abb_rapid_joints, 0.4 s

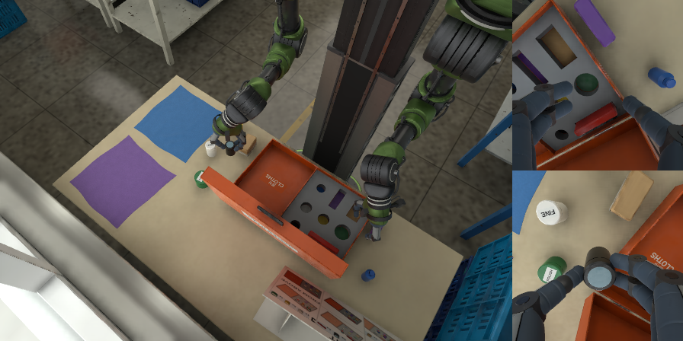R joints -14 -27 134 -35 -86 -121, 325 -228 951, -1 0 -100, -66 75 1, 25, tips 0 -21 144, 12 21 146, -12 21 146. L joints -1 -34 137 -30 -77 -130, 293 269 951, 0 0 -100, 65 76 0, 55, tips 0 37 146, 12 -35 146, -12 -35 147. Torso joints 725. Base. Camera 770 209 1964, -37 -27 -89, -60 80 1
T_ROB_R: MoveAbsJ [-14.2,-27.4,133.8,-34.9,-86.2,-121.2], vmax, fine, tool0;
T_ROB_R: g_MoveTo 25.5;
T_ROB_R: Set_thumb [0.0,-21.2,144.4];
T_ROB_R: Set_index [11.5,21.4,146.0];
T_ROB_R: Set_middle [-11.5,21.4,146.0];
T_ROB_L: MoveAbsJ [-0.7,-34.3,137.1,-30.4,-76.6,-129.5], vmax, fine, tool0;
T_ROB_L: g_MoveTo 54.8;
T_ROB_L: Set_thumb [0.0,36.7,145.6];
T_ROB_L: Set_index [11.5,-35.3,146.5];
T_ROB_L: Set_middle [-11.5,-35.2,146.7];
Set_torso [724.9];
Set_base [0.0,0.0,0.0];

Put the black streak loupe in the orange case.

T_ROB_R: MoveAbsJ [-13.9,-27.1,133.4,-34.8,-86.1,-121.5], vmax, fine, tool0;
T_ROB_R: g_MoveTo 10.5;
T_ROB_R: Set_thumb [0.0,-10.1,140.7];
T_ROB_R: Set_index [11.5,11.6,143.1];
T_ROB_R: Set_middle [-11.5,11.6,143.1];
T_ROB_L: MoveAbsJ [-0.9,-33.9,136.8,-30.5,-76.9,-129.4], vmax, fine, tool0;
T_ROB_L: g_MoveTo 55.4;
T_ROB_L: Set_thumb [0.0,36.9,145.6];
T_ROB_L: Set_middle [-11.5,-35.5,146.7];
Set_base [-88.2,59.4,0.0];
